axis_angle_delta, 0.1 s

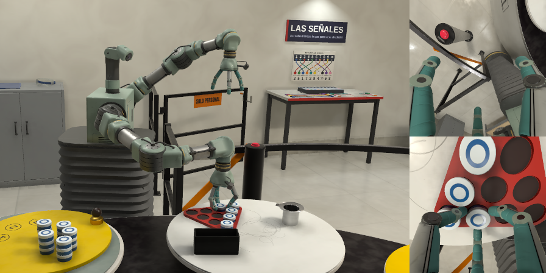R 518 -413 119, 0 0 -100, -97 23 0, 46, tips 0 -31 146, 27 15 146, -27 15 146. L 560 101 500, 0 0 -100, 0 -100 0, 142, tips 0 82 147, 71 -41 147, -71 -41 147. Base. Camera 394 -2067 837, 3 97 -26, 100 -2 4

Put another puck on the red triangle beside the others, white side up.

right position: -0.5 -0.4 3.5; rotation: 0.05 0.06 -1.00 1.0; gripper: 4.8; thumb: 0.0 -0.1 0.0; index: 0.0 0.0 0.0; middle: 0.0 0.0 0.0
left position: 0.0 0.0 0.0; rotation: -0.65 -0.76 0.07 0.1
base: 0.0 0.0 0.0
